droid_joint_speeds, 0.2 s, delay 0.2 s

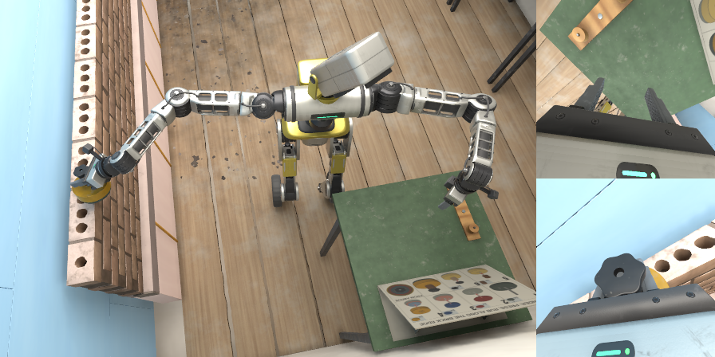R joints 57 99 -52 67 -146 64 87, 275 -871 295, 4 -91 -41, -96 8 -28, 36. L joints 108 75 -94 101 -83 102 -106, 401 397 202, -1 1 -100, 74 -67 -1, 72. Torso joints 417. Base. Camera 783 -216 1401, -39 -1 -92, 6 100 -3

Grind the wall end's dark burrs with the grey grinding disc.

[0.00, 0.00, 0.11, 0.75, -0.15, 0.71, -0.17, 0.76, 0.00, 0.00, 0.00, 0.00, 0.00, 0.00, 0.00, 0.34, 0.002, 0.000, 0.000, 0.00]
